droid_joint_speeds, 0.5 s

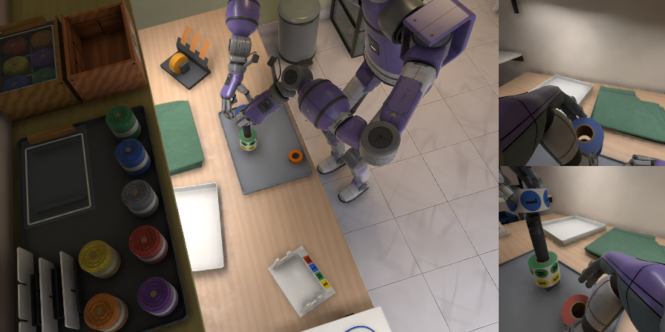R joints 88 60 -99 106 -127 19 -114, 481 -127 64, -10 53 -84, 99 17 0, 70, tips 15 4 124, 24 89 125, 6 89 125, -10 40 66. L joints 98 34 -86 119 33 -75 120, 519 -14 213, 19 -51 -84, -94 -34 0, 54, tips 15 -11 124, 24 -80 126, 6 -80 126, -10 -43 56. Torso joints 462. Base. Camera 801 662 1265, -17 -43 -89, -87 50 -7

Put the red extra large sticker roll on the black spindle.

[-0.11, -0.05, 0.02, -0.09, -0.07, -0.08, 0.01, 0.38, 0.000, 0.012, 0.000, 0.000, -0.009, 0.000, 0.000, -0.010, 0.000, 0.000, 0.000, 0.000, -0.05, -0.01, -0.03, -0.02, -0.09, 0.02, 0.01, 0.59, 0.000, 0.000, 0.000, 0.000, 0.000, 0.000, 0.000, 0.000, 0.000, 0.000, 0.000, 0.000, 0.000, 0.000, 0.000, 0.000]
